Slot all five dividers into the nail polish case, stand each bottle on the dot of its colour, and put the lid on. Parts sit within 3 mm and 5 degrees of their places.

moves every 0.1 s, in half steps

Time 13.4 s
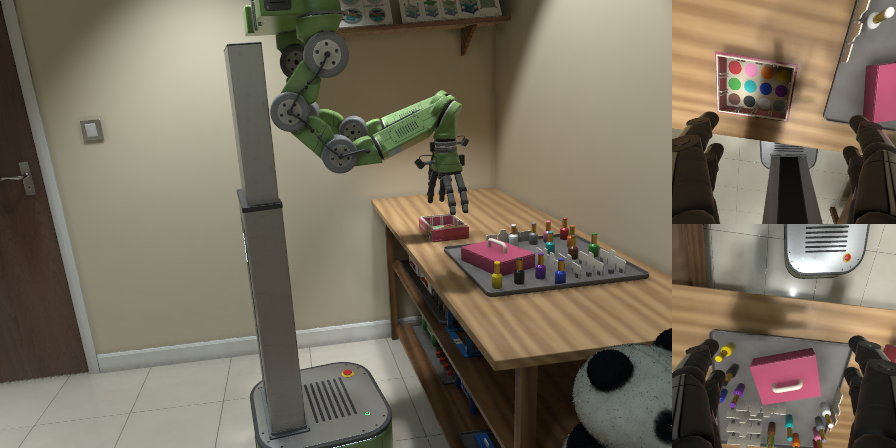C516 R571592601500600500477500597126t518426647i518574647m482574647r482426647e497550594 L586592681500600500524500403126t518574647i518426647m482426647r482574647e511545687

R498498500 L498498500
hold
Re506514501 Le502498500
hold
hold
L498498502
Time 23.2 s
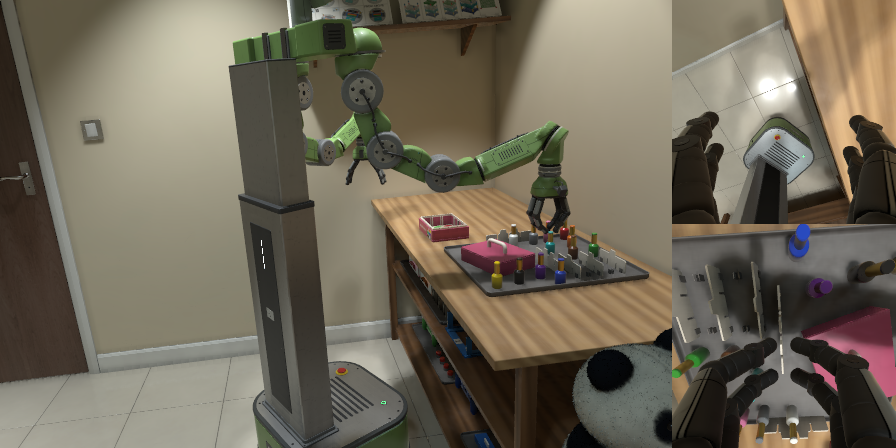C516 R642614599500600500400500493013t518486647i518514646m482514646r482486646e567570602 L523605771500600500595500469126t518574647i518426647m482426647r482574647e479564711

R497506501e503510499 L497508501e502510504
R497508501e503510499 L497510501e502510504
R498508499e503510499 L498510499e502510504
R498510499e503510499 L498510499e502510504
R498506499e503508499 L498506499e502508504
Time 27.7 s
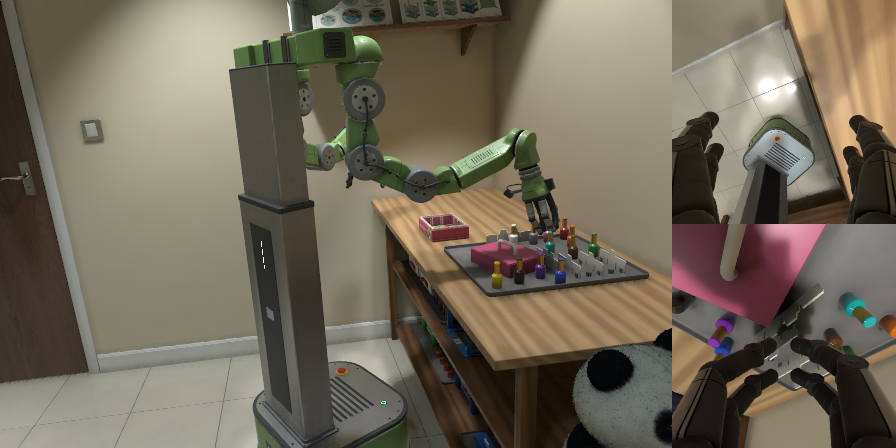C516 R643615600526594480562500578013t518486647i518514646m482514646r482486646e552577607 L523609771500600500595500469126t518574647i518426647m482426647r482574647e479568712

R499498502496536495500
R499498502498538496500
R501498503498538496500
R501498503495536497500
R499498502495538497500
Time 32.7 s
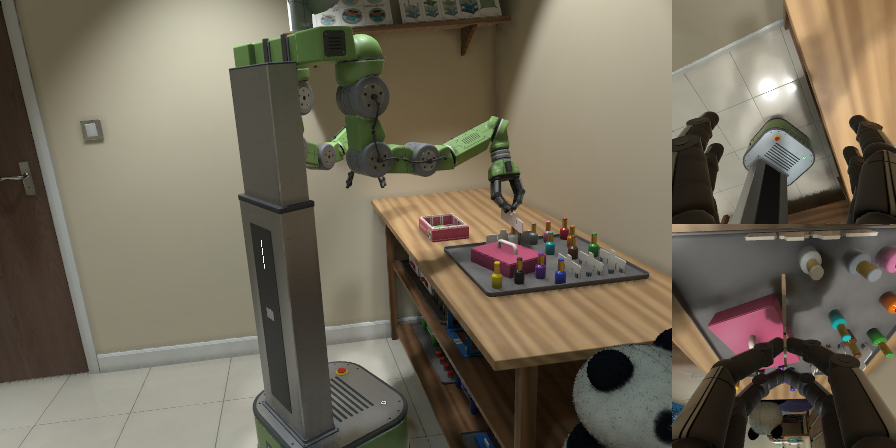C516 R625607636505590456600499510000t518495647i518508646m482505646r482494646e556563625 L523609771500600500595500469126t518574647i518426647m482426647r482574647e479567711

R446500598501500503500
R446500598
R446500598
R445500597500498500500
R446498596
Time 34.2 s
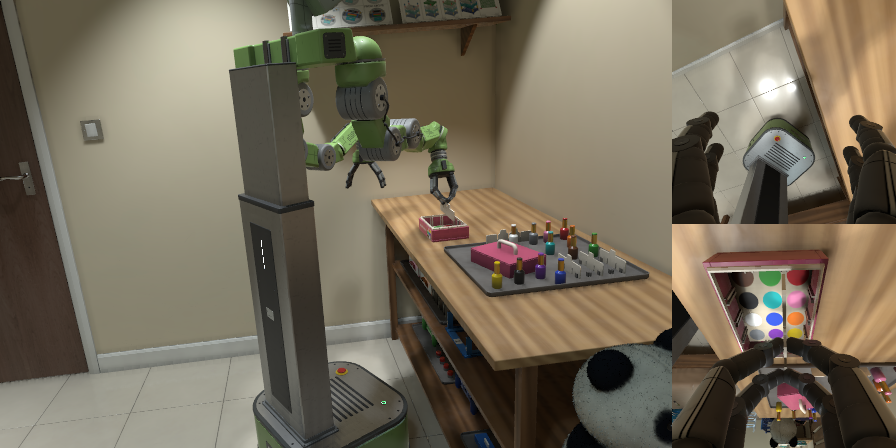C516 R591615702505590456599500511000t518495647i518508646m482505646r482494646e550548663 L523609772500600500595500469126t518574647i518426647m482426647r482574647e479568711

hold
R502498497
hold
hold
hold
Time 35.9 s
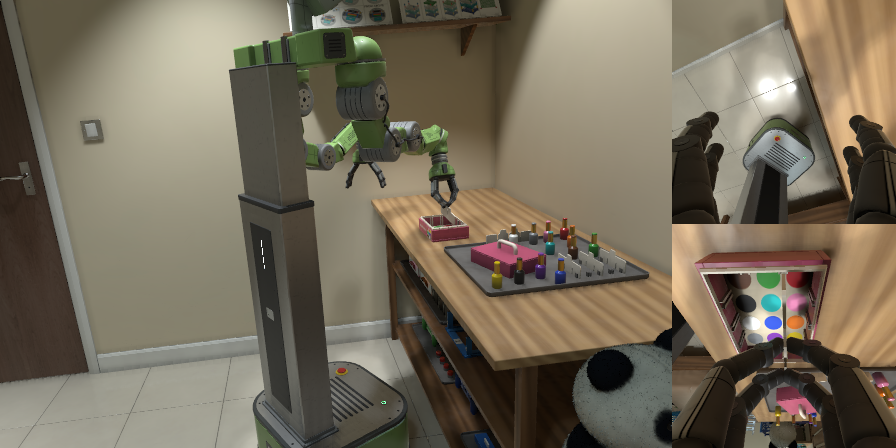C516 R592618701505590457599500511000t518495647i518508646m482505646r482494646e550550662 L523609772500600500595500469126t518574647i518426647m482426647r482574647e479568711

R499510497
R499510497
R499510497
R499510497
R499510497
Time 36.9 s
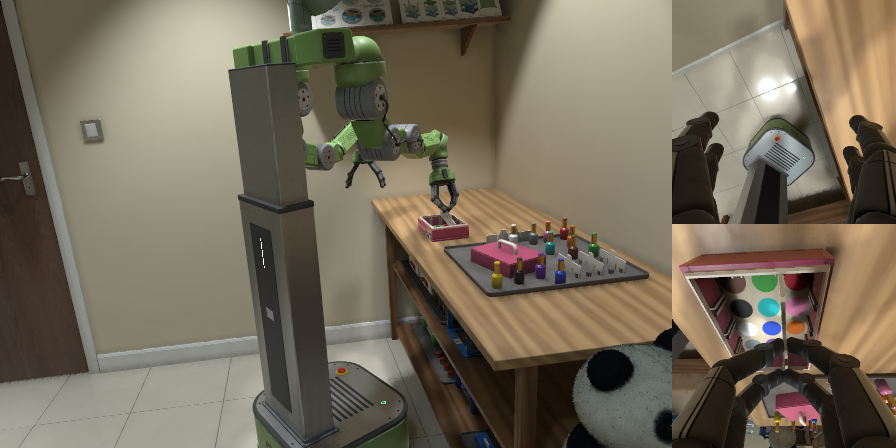C516 R592622702505590458599499512000t518495646i518509646m482505646r482494646e550552663 L523608771500600500595500469126t518574647i518426647m482426647r482574647e479568711

R499498497
hold
hold
Ri500482492
hold
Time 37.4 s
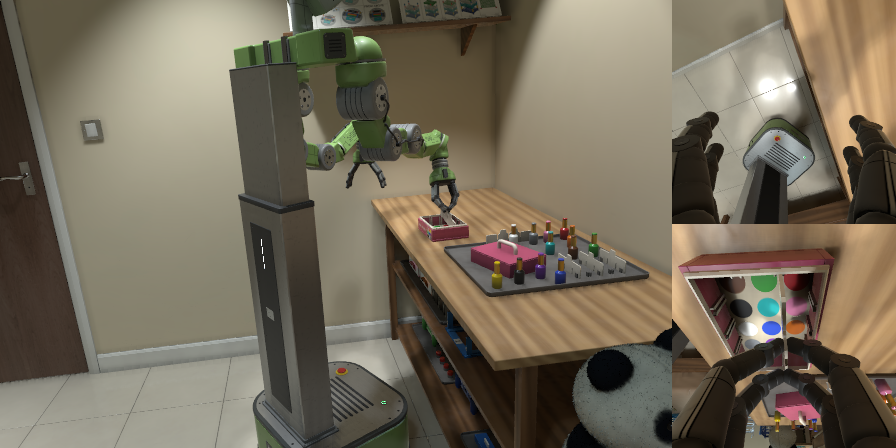C516 R592622702505590457599500511000t518495646i518509647m482505646r482494646e550552663 L523609772500600500595500469126t518574647i518426647m482426647r482574647e479568711

hold
R498502496
R498506496
R498510496
R498514495e501514503
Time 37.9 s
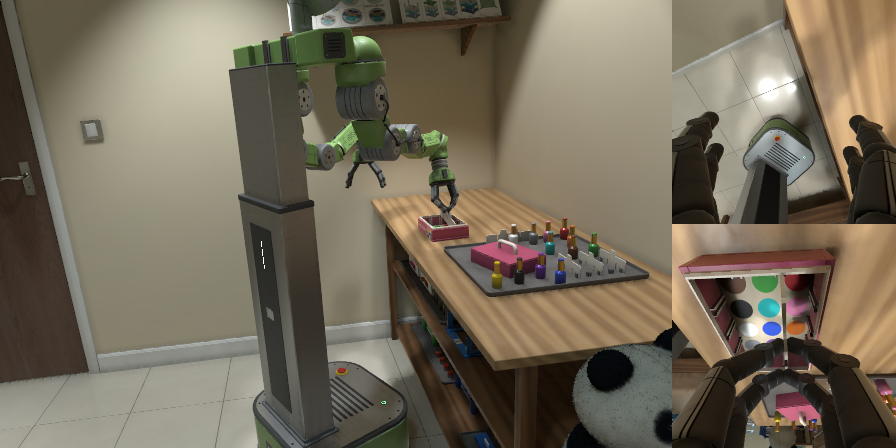C516 R592623702505590457599500512000t518495646i518509647m482505646r482494646e550552663 L523609771500600500595500469126t518574647i518426647m482426647r482574647e479568711

R499498497e502498501
hold
R500500496
hold
hold
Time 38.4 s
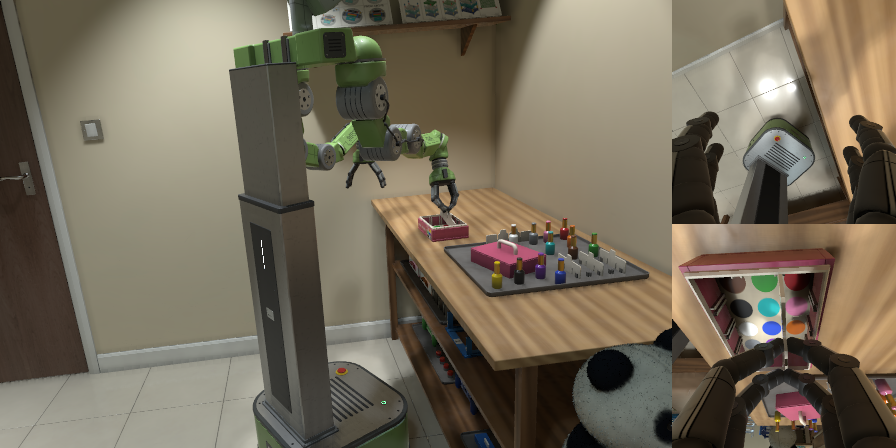C516 R592622702505590457599500511000t518495646i518509647m482505646r482494646e550552663 L523609772500600500595500469126t518574647i518426647m482426647r482574647e479568711

hold
R498488495t501511495i499482491
R498478496498500499500e501494503
R498474499489498499500e503488520
R499474502480496498500
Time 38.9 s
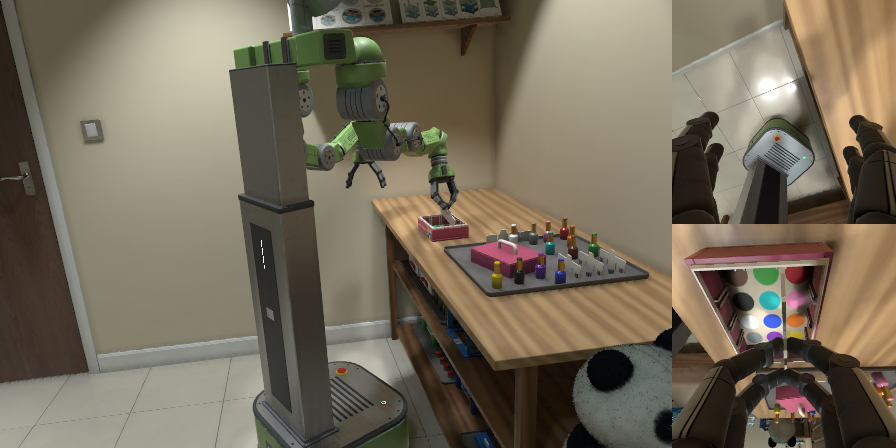C516 R592619701506588453599500512000t519495646i518508647m482505646r482494646e550551664 L523609771500600500595500469126t518574647i518426647m482426647r482574647e479568711

R496480507474496497500
R494488510477498496500
R494494506486498497500
hold
hold
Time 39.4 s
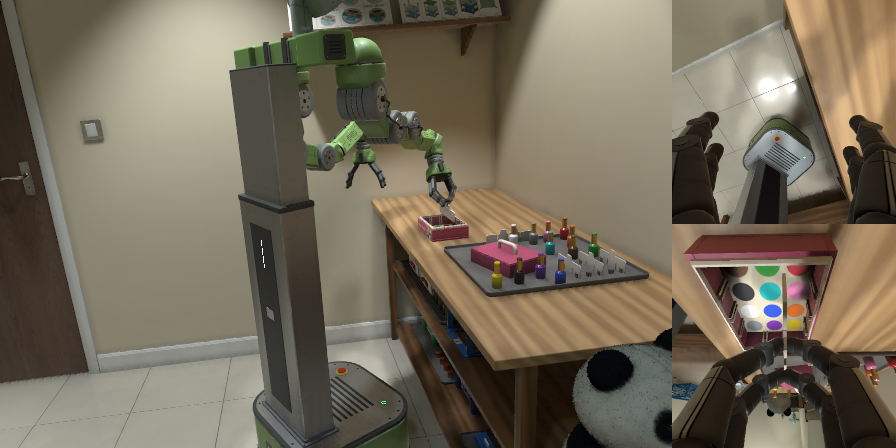C516 R591616703509580441599500514000t519495646i518508647m482505646r482494646e552543674 L523609772500600500595500469126t518574647i518426647m482426647r482574647e479568711

hold
hold
R498498495e501510498 Le502498504
R500498491e501510494 B500500502
R504500484500502500500e505508491 B500500506
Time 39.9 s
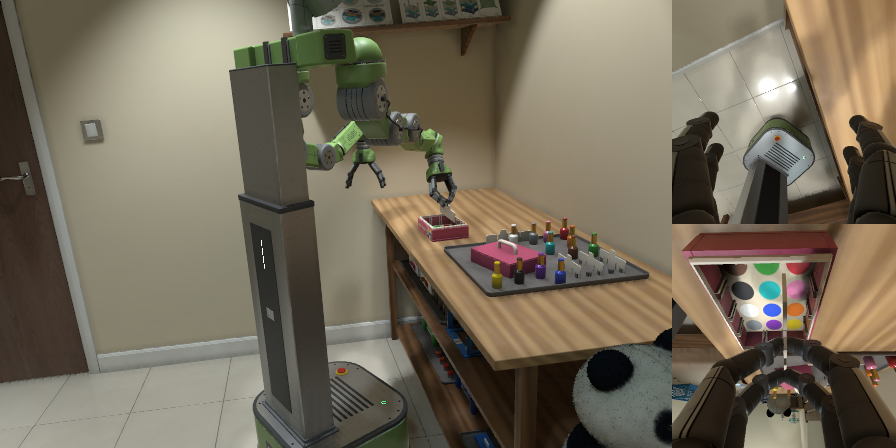C516 R591616703509580441599500514000t519495646i518508647m482505646r482494646e551544673 L522609772500600500595500469126t518574647i518426647m482426647r482574647e479568711

R508500477500504500500e510508490 B500500511
R512498472500506500500e512510486 B500500514
R515498467500508500500 B500500517
R517498464500508500500 B500500519
R517498461500508500500 B500500521
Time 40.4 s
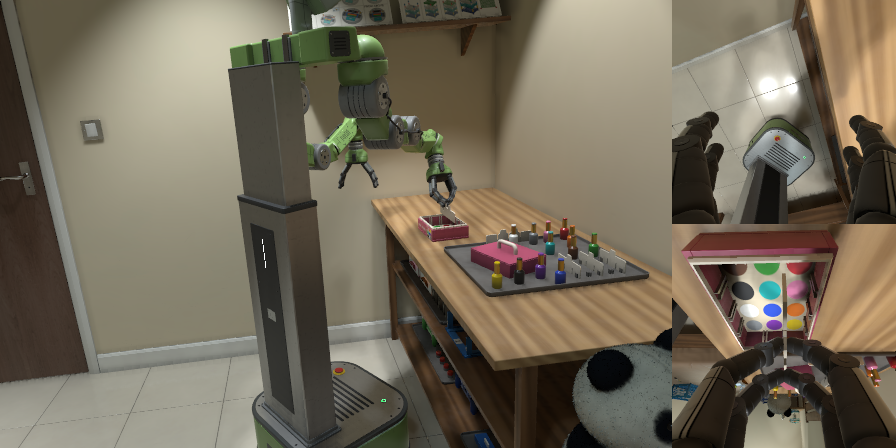C516 R591616703509580441599500514000t519495646i518508647m482505646r482494646e551547673 L514609774500600500597500475126t518574647i518426647m482426647r482574647e475567712

R519498460500508500500 B500500522
R518498462500508500500 B500500521
R517498465500508500500 B500500519
R515498469500508500500 B500500517
R512498474 B500500514
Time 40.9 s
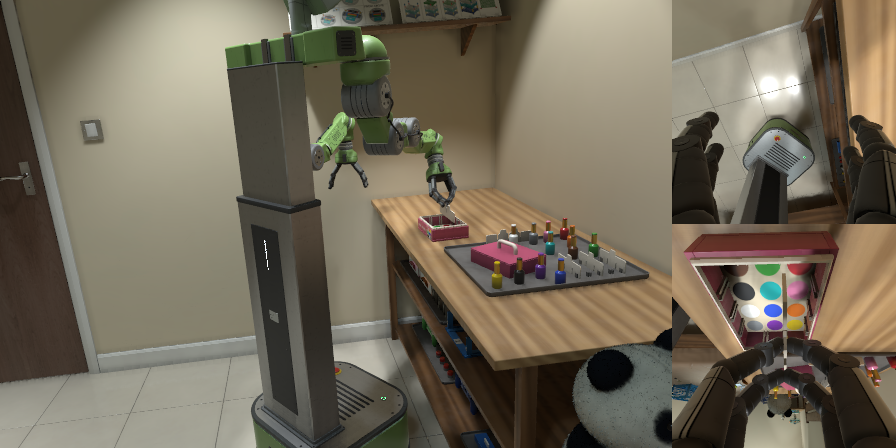C516 R591616703508581441599500514000t519495646i518508647m482505646r482494646e551548673 L504609777500600500598500482126t518574647i518426647m482426647r482574647e469567712

R508498479500504500500 B500500510
B500500506
R502498494
R501498496
hold
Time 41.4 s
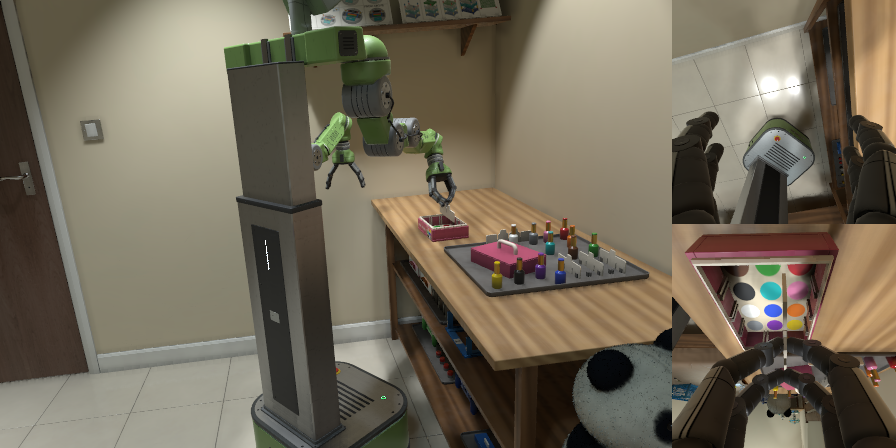C516 R591616703509580441599500514000t519495646i518508647m482505646r482494646e551548673 L502609778500600500599500484126t518574647i518426647m482426647r482574647e468567711

hold
hold
R500500497
R501504496
R501508496500498500500
R501510496e500516500
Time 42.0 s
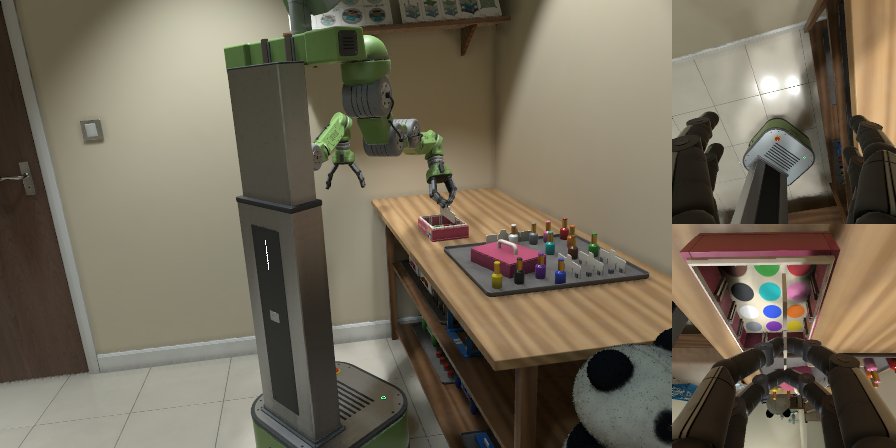C516 R591618703509580441599500515000t519495646i518508647m482505646r482494646e551549673 L502609778500600500599500484126t518574647i518426647m482426647r482574647e468567711

R500510497
R500510497
R500510497
R498510496
R498510496
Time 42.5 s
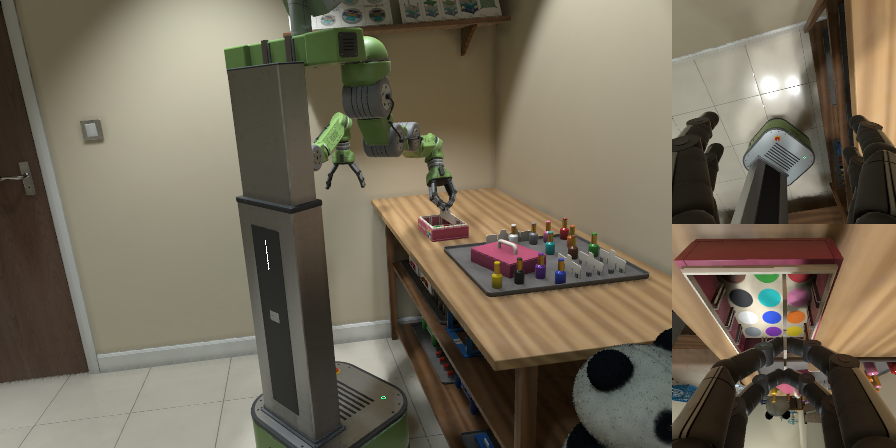C516 R591620703509580441599500515000t519495646i518508647m482505646r482494646e551551673 L502609778500600500599500484126t518574647i518426647m482426647r482574647e468568712

R499512494
R499512494
R501512493
R501512493
R499512494
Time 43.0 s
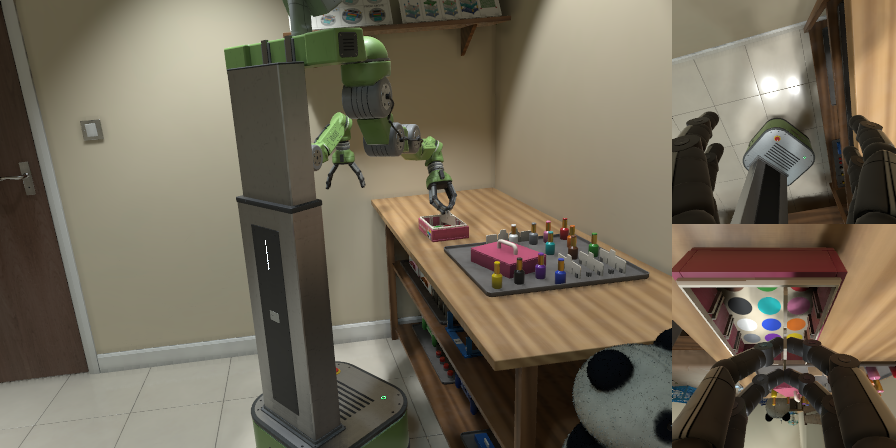C516 R591624703509580441599500515000t519495646i518508646m482505646r482494646e551553673 L502609778500600500599500484126t518574647i518426647m482426647r482574647e468568712

R499512494
R498512496
R499514494
R499512494
R499512494
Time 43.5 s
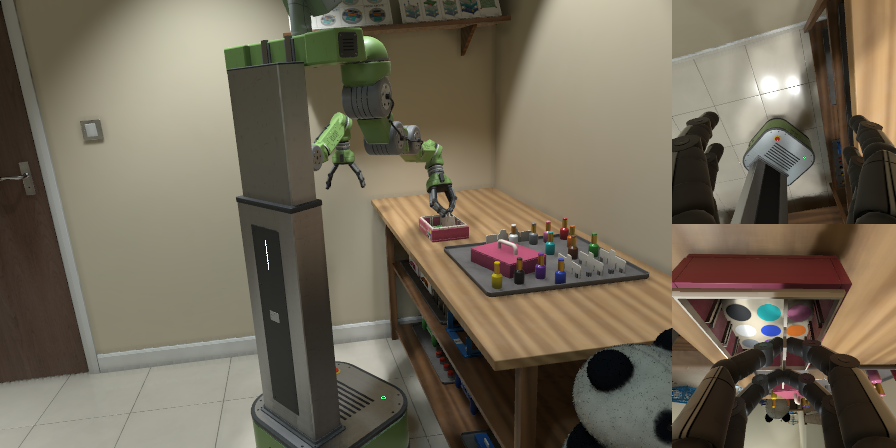C516 R591626703509580441599500515000t519494647i518508646m482504645r482494646e552554674 L502609778500600500599500484126t518574647i518426647m482426647r482574647e468568712

R499514494
R499518494
R498498496
hold
hold
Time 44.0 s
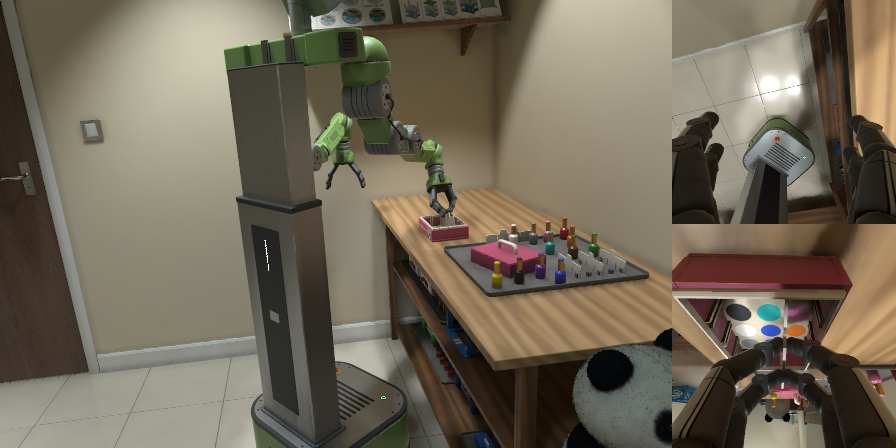C516 R591626703509580441599500515000t519494647i518508646m482504645r482494646e552554674 L502609778500600500599500484126t518574647i518426647m482426647r482574647e468568712

hold
hold
hold
R498502496
R501506496
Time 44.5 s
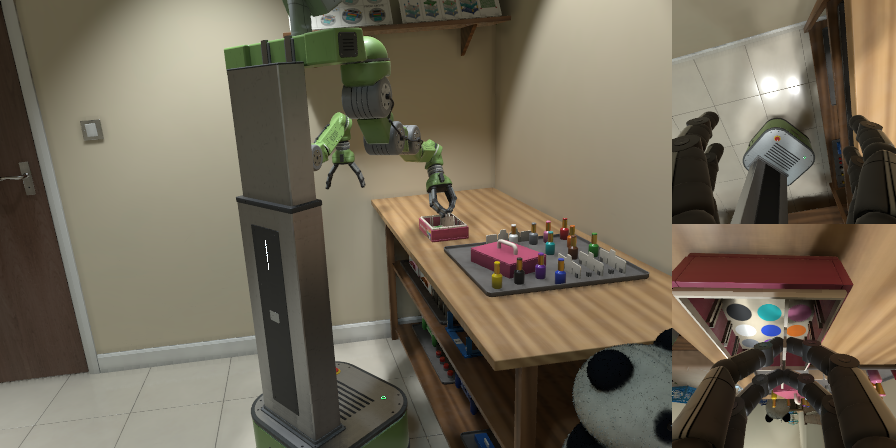C516 R591626703509580441599500515000t519494647i518508646m482504645r482494645e552554674 L502609778500600500599500484126t518574647i518426647m482426647r482574647e468568712

R501512496
R499516494
R498498496
hold
hold
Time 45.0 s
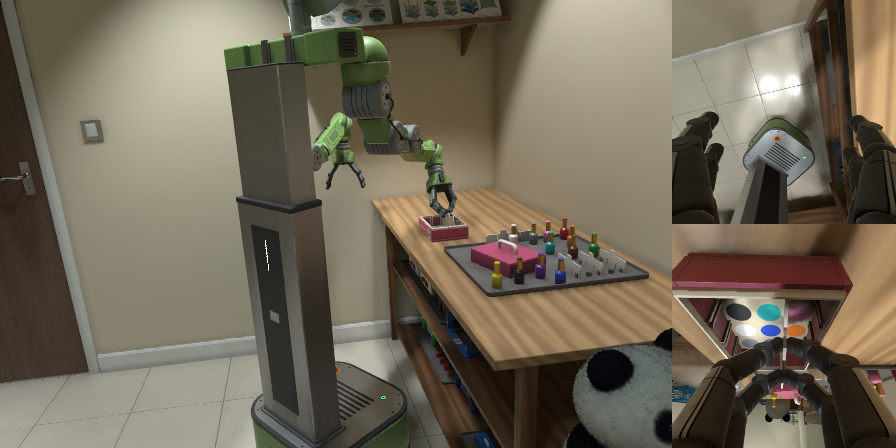C516 R591626703509580441599500515000t519494647i518508646m482504645r482493646e552554674 L502609778500600500599500484126t518574647i518426647m482426647r482574647e468568712

hold
hold
hold
Rt500507497i500490496m500491496r500510496
R501500496t500501500i500498500m500499500r500501500
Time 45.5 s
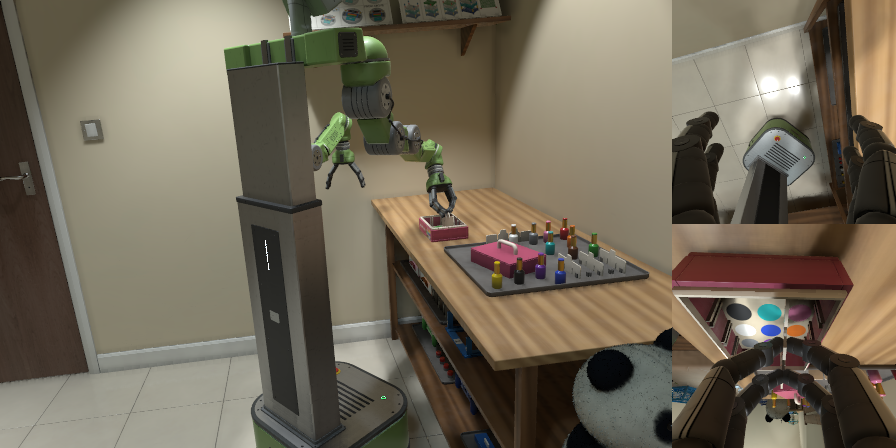C516 R591626703509580441599500515000t519494647i518508647m482504645r482494646e552554674 L502609778500600500599500484126t518574647i518426647m482426647r482574647e468568712

Rt500499500i500501500m500501500r500499500
Rt500499500i500501500m500502500r500498500
Rt500498499i500502499m500503500r500497500
Rt500498499i500502499m500504500r500496500
Rt500492500i500507500m500508501r500491501
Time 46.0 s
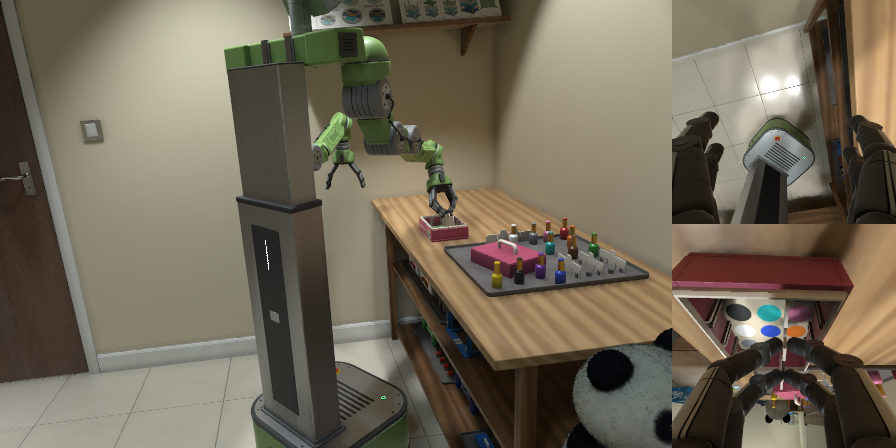C516 R591626703509580441599500515004t519491646i518511646m482507645r482490646e552554674 L502609778500600500599500484126t518574647i518426647m482426647r482574647e468568712

Rt500494500i500505500m500507501r500493501
Ri500502500m500506501r500496501
hold
hold
Rm500501500
R498498496504500501500e499514489
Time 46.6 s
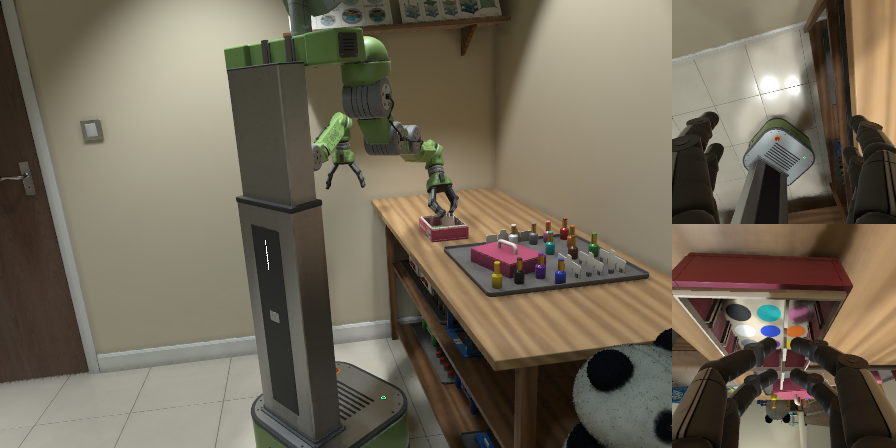C516 R591626703509580441599500515013t519486647i518514646m482514646r482485647e552554673 L502609778500600500599500484126t518574647i518426647m482426647r482574647e468568712

R499498492517504501500
R501498486529506502500
R501496483535506504500
R500496484535504504500
R501496486532506502500
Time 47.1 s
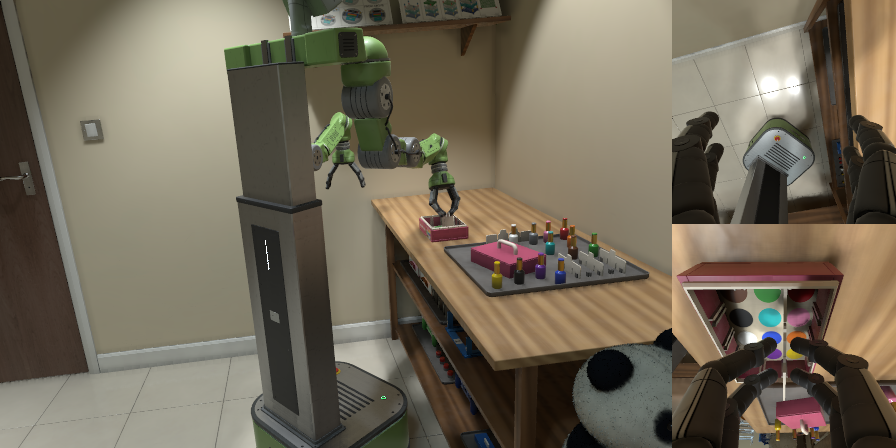C516 R591626701505592462599499511013t519486647i518514646m482514646r482485647e548563659 L502609777500600500599500484126t518574647i518426647m482426647r482574647e468568712

R501498488526506503500
R501498493514502501500
hold
R500500500
hold
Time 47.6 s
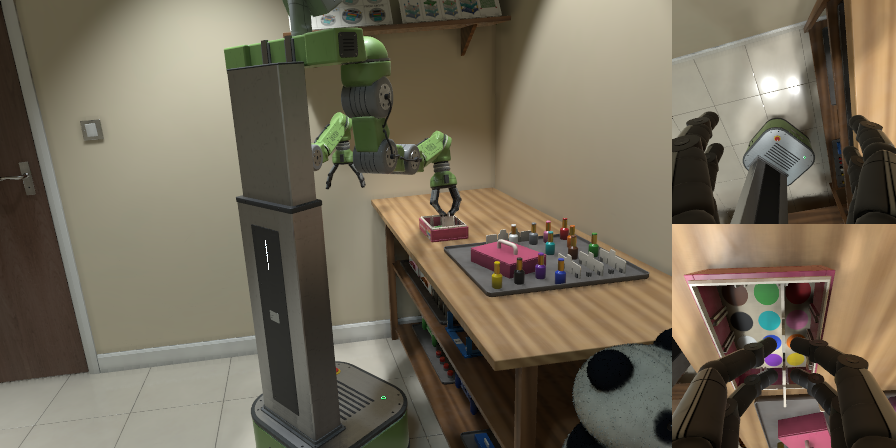C516 R592626700504596474600498509013t519486647i518514646m482514646r482485647e547566652 L502609778500600500599500484126t518574647i518426647m482426647r482574647e468568712

hold
hold
R498500496499502502500t500502500i500499500m500499500r500502500
R498500496497502500500t500505500i500495500m500496500r500505500
R500502497
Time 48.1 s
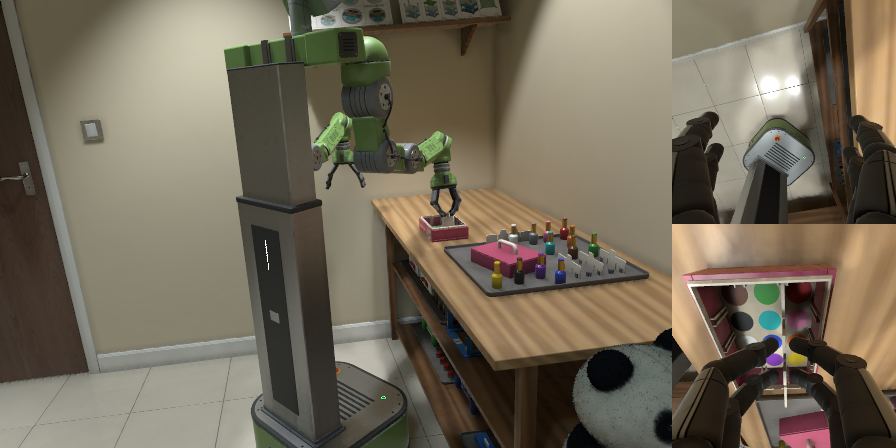C516 R591626700504596472600499508007t519489647i518512647m482512646r482488647e547566653 L502609778500600500599500484126t518574647i518426647m482426647r482574647e468568712

Rt500505500i500495500m500496500r500505500
Rt500505500i500495500m500495500r500505500
Rt500505500i500495500r500505500
Rt499500500i500499500m500495500r500505500
Rt500503498i500495498m500496498r500505498
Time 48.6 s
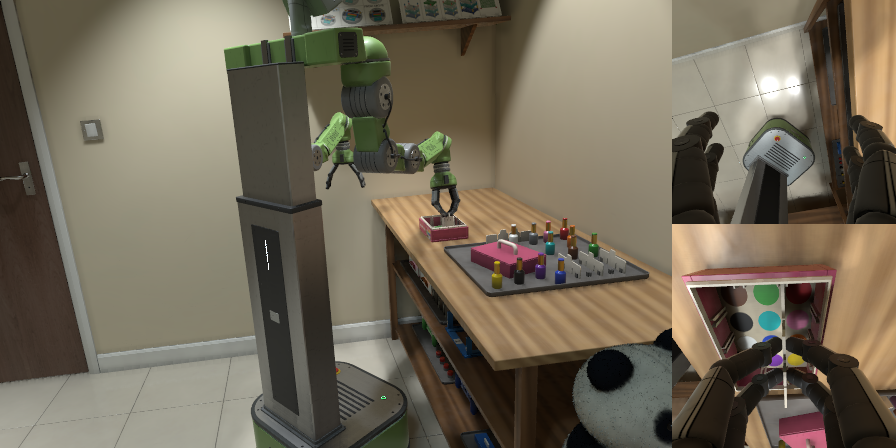C516 R591626700504596472600498508001t518492647i518509647m482509647r482492648e547566653 L502609778500600500599500484126t518574647i518426647m482426647r482574647e468568712

R500498497t500508496i500489495m500490495r500510495
R500490497t500512494i500483491m500484491r500516491
R500478497
R500474497509500502500
R499474494520500503500m500485493
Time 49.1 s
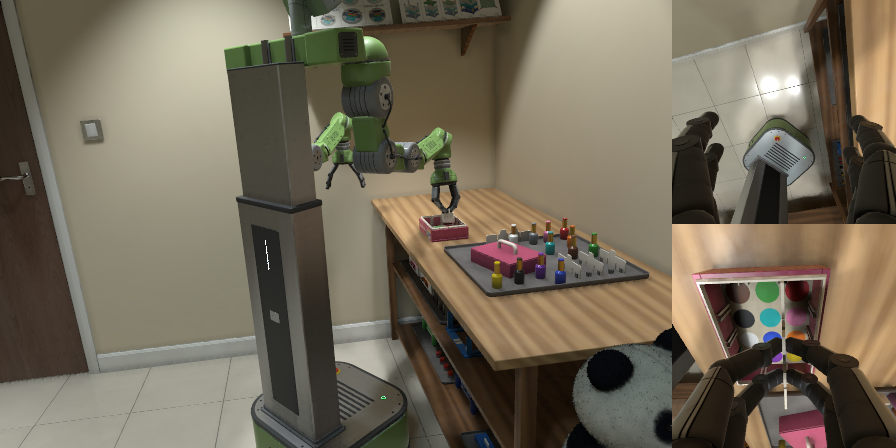C516 R592623700503597476600499508000t519494646i518507646m482507646r482494646e547565652 L502609778500600500599500484126t518574647i518426647m482426647r482574647e468568712

R500478490528500504500
R503480487528500504500
R503482487526498505500
R501486488522498504500
R501492493513500503500
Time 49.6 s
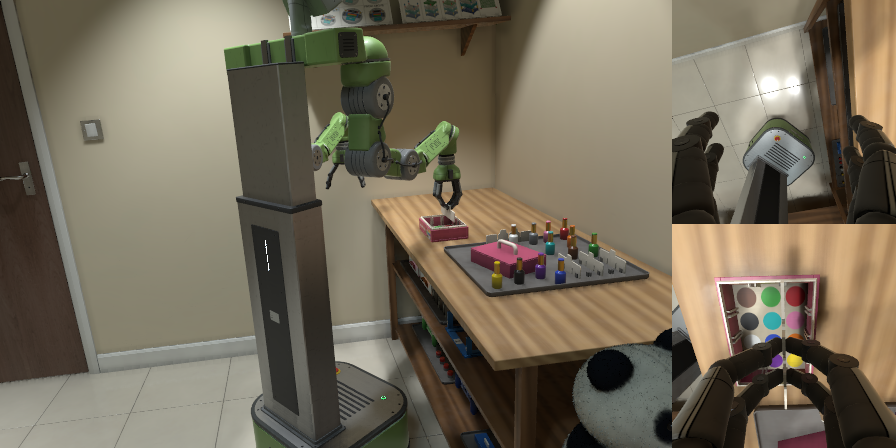C516 R592618698500600499600500509000t519494646i518507646m482507646r482494646e544568641 L502609777500600500599500484126t518574647i518426647m482426647r482574647e468568712

R500496497
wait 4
R498500499
hold
hold
hold
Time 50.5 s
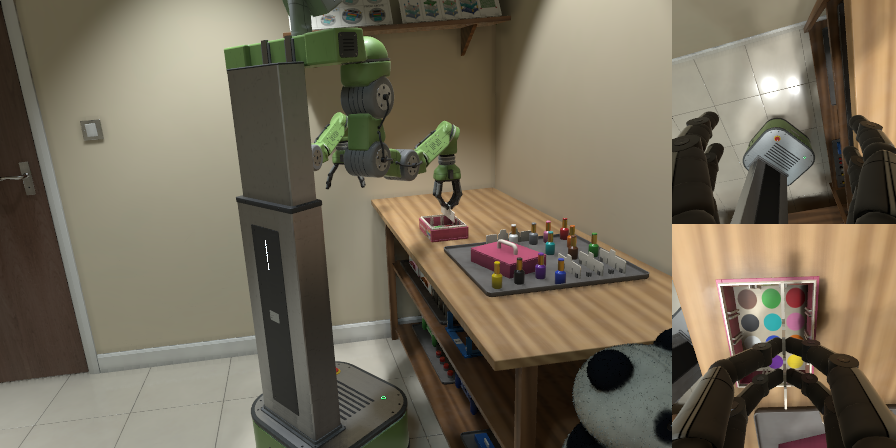C516 R592618698500600499600501509000t519494646i518507646m482507646r482494646e544568640 L502609778500600500599500484126t518574647i518426647m482426647r482574647e468568712

R500502497
R500506497503500500500
R498510496
R498512496
R498510499
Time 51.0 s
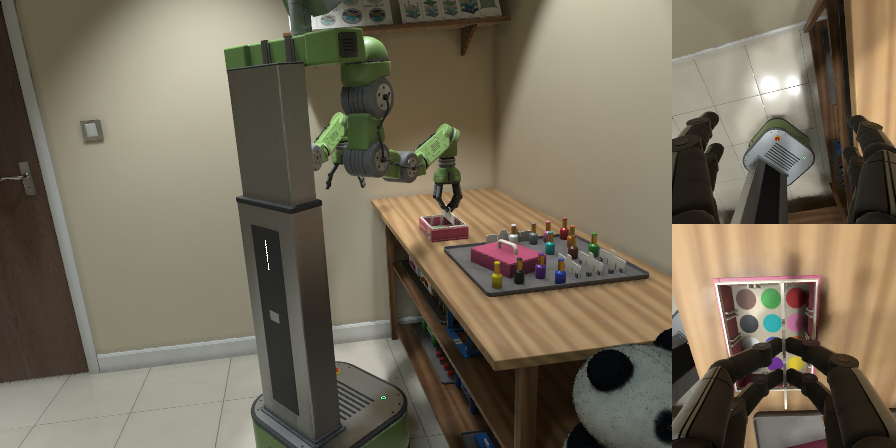C516 R592621698500600500600500509000t519494646i518507646m482507646r482494646e543570639 L502609777500600500599500484126t518574647i518426647m482426647r482574647e468568712

R500510500
R500510500
R500510497
R498510499
R498512499
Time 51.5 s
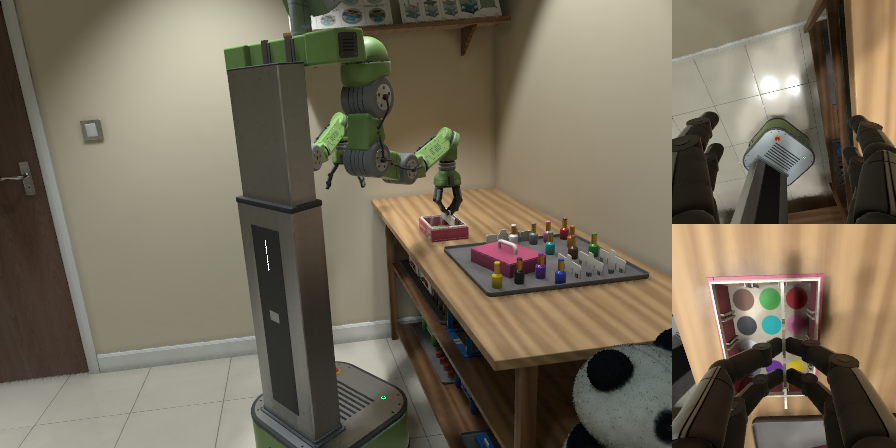C516 R592624698500600501600500509000t518494646i518507646m482507646r482494646e543571639 L502609777500600500599500484126t518574647i518426647m482426647r482574647e468568712

R498510499
R498510499
R500510497
R500510497501498498500
R498510499
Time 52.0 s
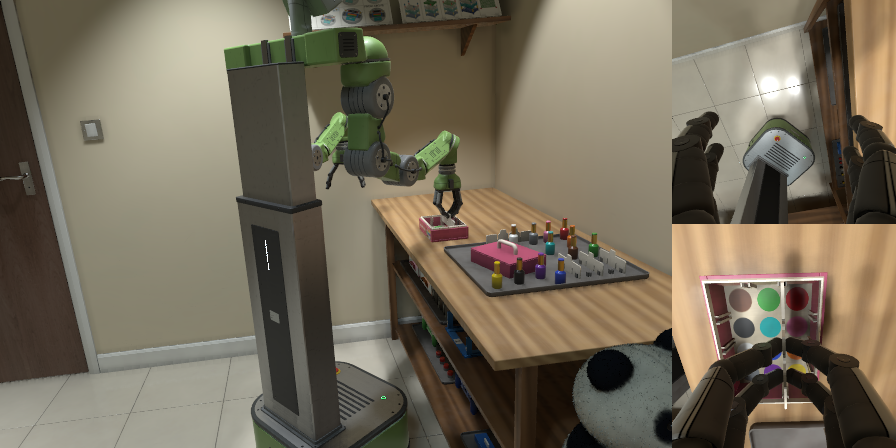C516 R592627698500600501600500509000t518494646i518507646m482507646r482494646e543572639 L502609777500600500599500484126t518574647i518426647m482426647r482574647e468568712

R498512499500500500500
R500510497
R500510497
R498510499
R498510499
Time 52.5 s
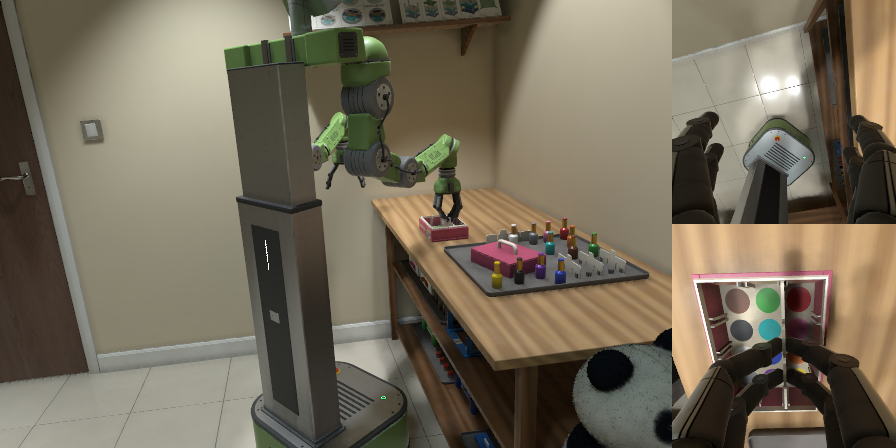C516 R592630698500600501600500509000t518494646i518507646m482507646r482494646e543573639 L502609778500600500599500484126t518574647i518426647m482426647r482574647e468568712

R498510499e502512501 Le502498501
R498510499
R500508497
R500504497
hold
hold
